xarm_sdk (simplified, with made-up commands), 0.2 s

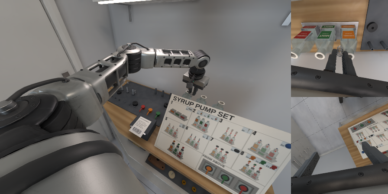R 371 -284 432, 0 0 -100, 0 100 0, 110. L 614 182 211, 29 -3 -96, 9 100 0, 15. Base. Head 44 40. Camera 101 60 548, 55 54 -64, 70 -71 0
right.set_servo_cartesian([370.8, -283.6, 432.3, -179.9, 0.0, 179.9])
right.set_gripper_position(850)
left.set_servo_cartesian([614.0, 182.0, 210.8, -179.9, 17.1, 174.7])
left.set_gripper_position(119)
base.move(0.0, 0.0, 0.0)
head.move(44.4, 39.6)

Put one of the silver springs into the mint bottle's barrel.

right.set_servo_cartesian([370.8, -283.7, 432.3, -180.0, 0.0, 179.9])
left.set_servo_cartesian([639.8, 149.3, 217.7, -180.3, 17.4, 183.0])
left.set_gripper_position(74)
head.move(44.3, 39.5)
